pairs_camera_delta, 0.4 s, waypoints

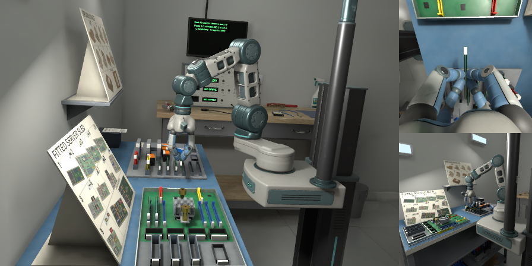R -71 84 1346, -6 97 23, -77 -19 61, 9, tips 0 -13 156, 14 0 157, 0 14 156, -13 0 157. Base. Camera 486, 7 -97 -22

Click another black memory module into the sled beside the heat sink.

position x=-16 y=+37 z=-164 rotation rx=-0.4 ry=-0.5 rz=+0.0 grip=-9 thumb thumb_x=+0 thumb_y=+12 thumb_z=-6 index index_x=-18 index_y=+0 index_z=-10 middle middle_x=+0 middle_y=-17 middle_z=-9 ring ring_x=+18 ring_y=+0 ring_z=-10 | base forward=+0 left=+0 turn_left=+0.0
